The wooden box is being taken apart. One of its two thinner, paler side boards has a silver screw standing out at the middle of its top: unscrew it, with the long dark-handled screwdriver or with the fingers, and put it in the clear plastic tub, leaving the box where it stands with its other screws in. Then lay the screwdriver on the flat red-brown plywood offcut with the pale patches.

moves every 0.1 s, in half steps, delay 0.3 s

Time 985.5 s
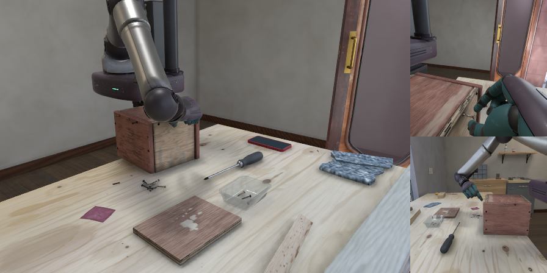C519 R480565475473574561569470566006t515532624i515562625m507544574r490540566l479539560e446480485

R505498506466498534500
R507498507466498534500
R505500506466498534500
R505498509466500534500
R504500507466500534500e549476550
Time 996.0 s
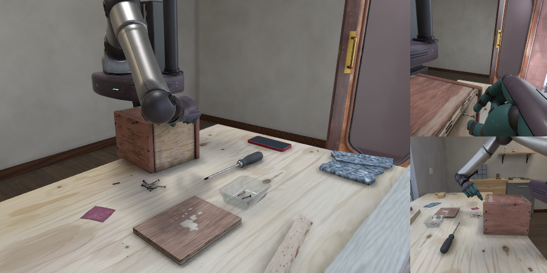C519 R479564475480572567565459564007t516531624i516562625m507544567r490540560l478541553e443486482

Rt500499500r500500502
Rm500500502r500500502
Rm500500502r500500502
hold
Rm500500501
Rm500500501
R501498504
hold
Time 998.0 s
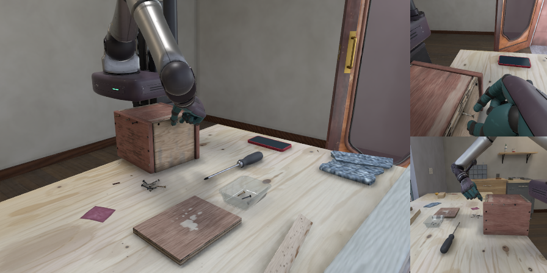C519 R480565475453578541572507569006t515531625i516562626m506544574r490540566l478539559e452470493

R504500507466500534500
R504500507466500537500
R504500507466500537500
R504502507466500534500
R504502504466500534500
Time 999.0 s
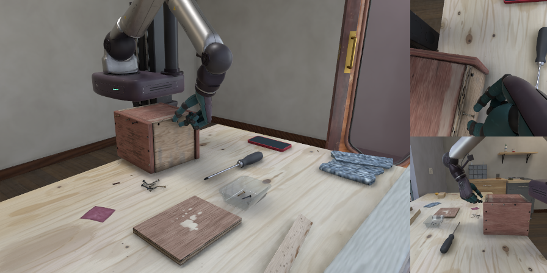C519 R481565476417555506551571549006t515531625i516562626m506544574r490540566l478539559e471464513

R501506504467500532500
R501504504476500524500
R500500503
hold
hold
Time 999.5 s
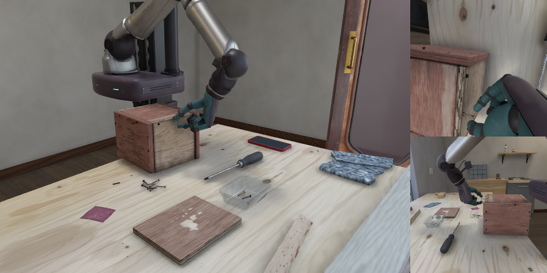C519 R481565476406534495532590530006t515531625i516562626m506544574r490540566l478539559e481468523

hold
hold
hold
R499500501
R497500500
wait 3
R497500503
R496500504
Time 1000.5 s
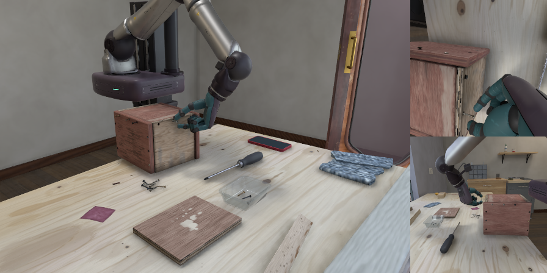C519 R481565476406532495530591528006t515531625i516562626m506544574r490540566l478539559e482468523

hold
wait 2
Rt500506500i500494500
hold
Rt500506500i500494500
Rt500506500i501494500
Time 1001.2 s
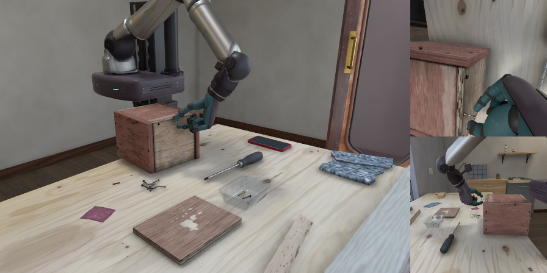C519 R481565476406532495530591528006t515531625i516562626m506544574r490540566l478539559e482468523

Rt500501500i501494500
Rt500504498i501496498
Rt500509496i501493496m500500497r500500498l501500499
Rt501509497i501495497r500500497l501500497
Rt500506498i500497498m500500497
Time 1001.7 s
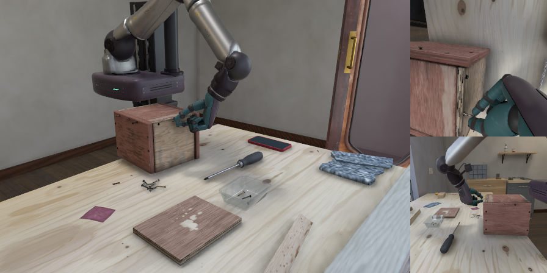C519 R481565476406532495530591528000t515537626i516555627m506544574r490540566l478539559e482468523

Rm500500497r500500497
Rm500500497r500501498l500501498
Ri501495498m500500497r500501498
Rt501507498i501494498m500500497r500501498l500501498
Rt501508498r500501498
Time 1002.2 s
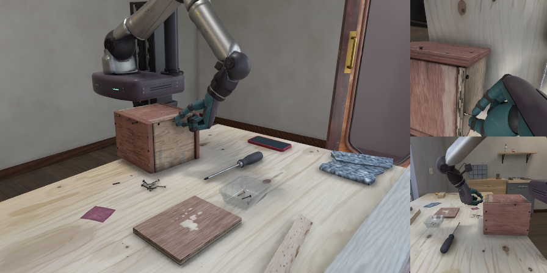C519 R480565476406532495530591528000t515538624i516555626m506544571r490540563l479540556e482468523

R499498501503500497500t501509498i501493498m500500497r500501498l500500498
R497496500511500488500r500501498
R496494498522500477500m500501498r500501498
R496494498528500469500t500508497l500501499
R494494497533500465500
R496494496533500465500
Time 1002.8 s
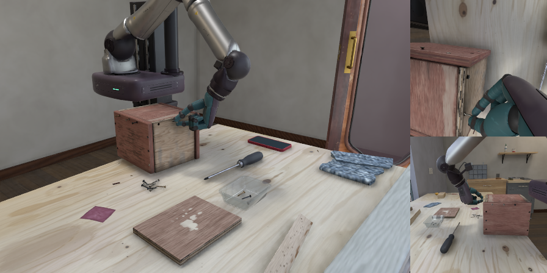C519 R481565476407536496533589531000t516538625i516554625m506544565r490542558l478541553e481467523

R494494497534500463500e456492454
R496494496534500463500
R494494497531500466500t497507498m500500499r500500499
R496496496522500477500
hold
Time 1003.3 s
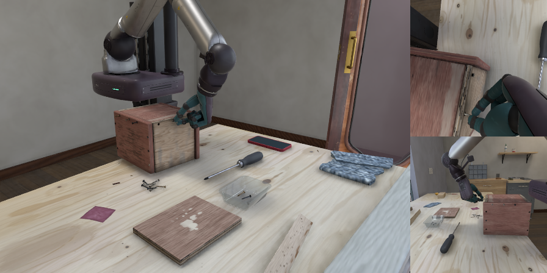C519 R480565476420559508554566552000t518539624i516554625m506545564r490542558l478542552e469463512

R499500499504500496500
hold
hold
R496500498511500488500
R494500497522500477500
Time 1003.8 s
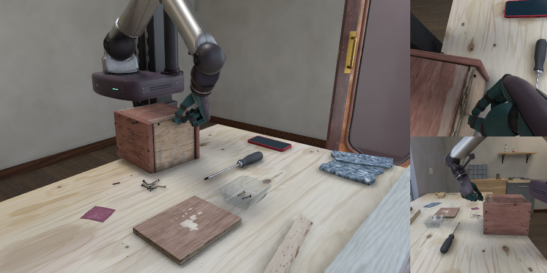C519 R480565476426566514560555558000t517539624i516554625m506545564r490542557l478542552e465463508

R493500495531500469500
R493500495534500466500
R495500494534500463500
R493500495534502463500t496507497
R493500495534502463500e463536453
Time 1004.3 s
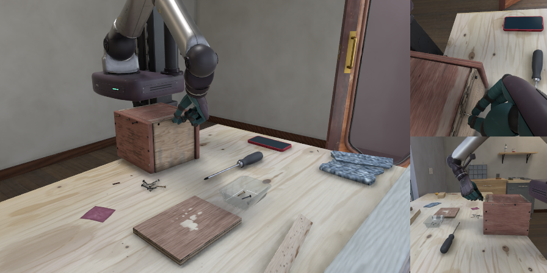C519 R480565476435572523566539564000t517539624i516554625m506545564r490542557l478542552e461464504

R493500495533500468500
R496500496522500477500
R497502497512500486500
hold
hold
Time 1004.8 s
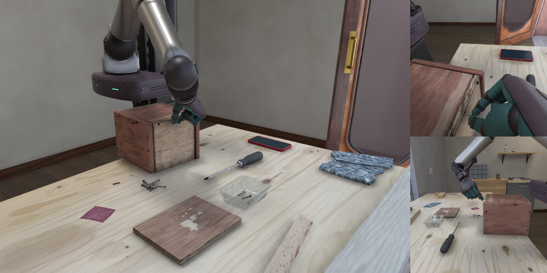C519 R479564475454578541571505570000t517539624i516554625m506545564r490542557l478542552e453470494

hold
R500502503t496506498i501492497
R500504503
hold
hold
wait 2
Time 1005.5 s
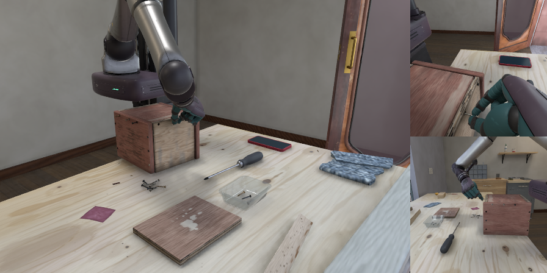C519 R479565476457579544572500570000t516539624i516554625m506545564r490542557l478542552e451472492

R499502499510500491500
R497502497519500480500
R494504497527500473500
R494502497530500470500
R494502497530500470500
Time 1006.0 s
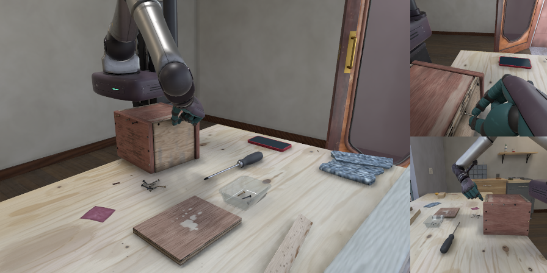C519 R479565476459579546572497570000t515538624i516554625m506545564r490542557l478542552e451472492

R494502497530500470500
R494502497528500469500t500507498
R494502497527500470500
R496500498521500478500t502506498
R497500500
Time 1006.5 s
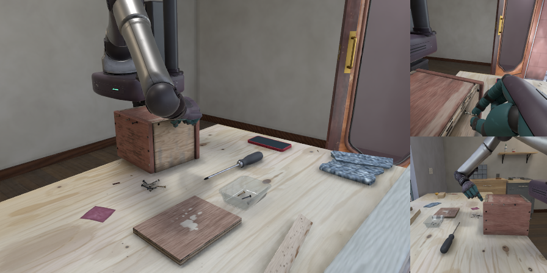C519 R479565475475574562567467566000t513539624i516554625m506545564r490542557l478542552e444482484

hold
hold
Rt502504499i501495498
Rt500501500i500498500
Rt500499500i500501500
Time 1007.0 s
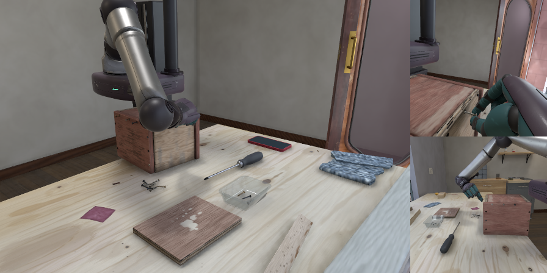C519 R479566475484569570563452562000t513539624i516554625m506545564r490542557l478542552e441489480

Rt500497500i500503500
Rt500495500i500504499
Rt501494500i499506499m500501503r500499504l500499502
Rt501496500i499505500m500499507l501497503
R500498503m500499504l500499503
Rm500497505r500498504
Rm500499504l500500502
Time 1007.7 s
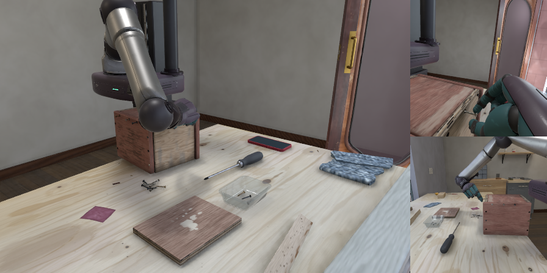C519 R479566475483569570563452562005t514533624i516561625m506545567r490541560l478540554e441489480

Rm500499504r500499503
Rr500500502
Rm500501502l500500502
Rr500500502
Rr500501501
Rl501500501
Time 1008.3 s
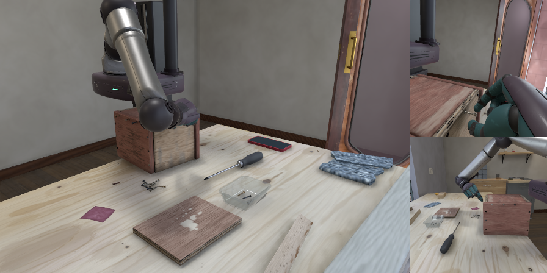C519 R479566475483569570563452562005t514532624i515562625m506543573r490540565l478539557e441489480

Rl501499501
R501498504l501500501
Rl500500501
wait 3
R503496503489500512500e516480512
R504494504479502522500
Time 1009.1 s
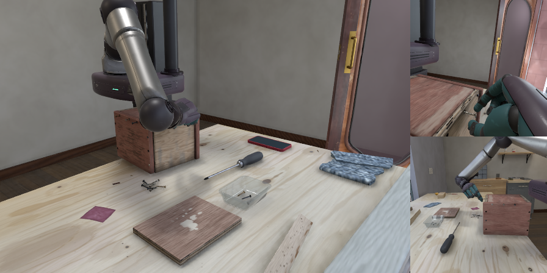C519 R479565475483569570563452562006t514532624i515562625m506544574r490540566l479539560e441489480

R508492506470500530500
R507494507469500531500
R504496507467500532500
R504496507469500531500
R503496506467500532500
R505498506469500531500e540460542
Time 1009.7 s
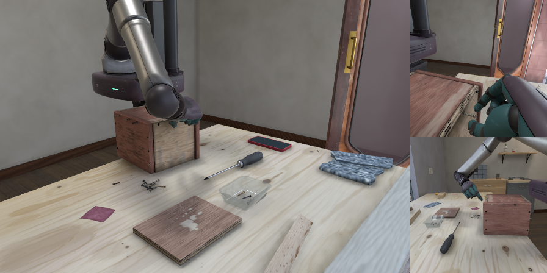C519 R480565475473575561569471567006t514532624i515562625m506544574r490540566l479539560e445481484

R504498507469500531500
R504498507469500531500
R504498507469500531500
R505500506467500532500
R505500506469500531500
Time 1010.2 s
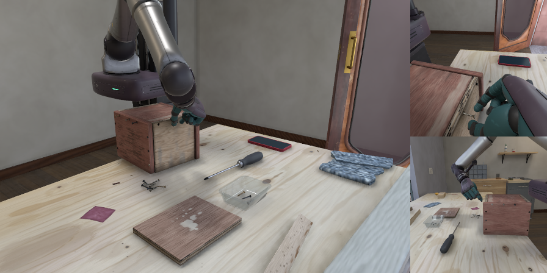C519 R480565475455578543572503570006t514532624i515562625m506544574r490540566l479539560e452471492

R505500506469500531500
R503500506469500531500
R503500506470500533500
R504502507469500534500
R504502507469498531500e552500545
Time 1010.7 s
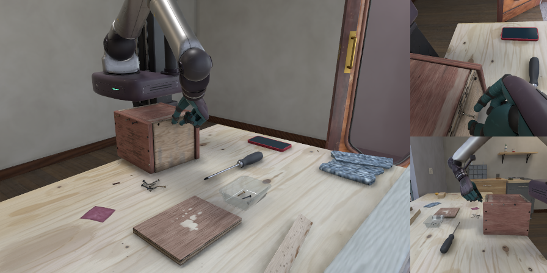C519 R480565476435573524567538564006t514532624i515562625m506544574r490540566l479539560e461465503

R504502507469498531500
R503502506469498531500
R501504504469500531500
R503504503470500530500
R501502504479500522500
